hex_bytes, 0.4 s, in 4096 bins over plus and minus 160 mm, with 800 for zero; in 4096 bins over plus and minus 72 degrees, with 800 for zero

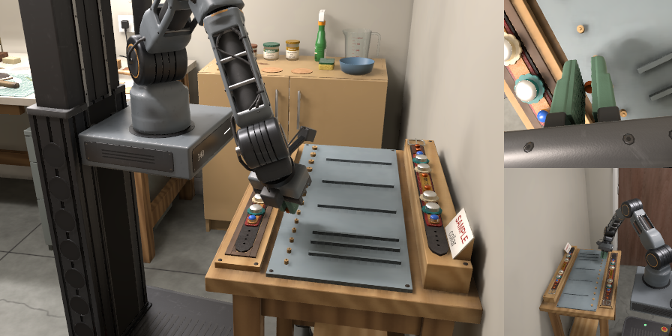R 69 474 908, 28 83 48, 86 0 -50, 10. Base. Camera 528, 0 41 91, 100 1 0

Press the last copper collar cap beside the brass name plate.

A0F5CF8F481266C7D7FFF800800800
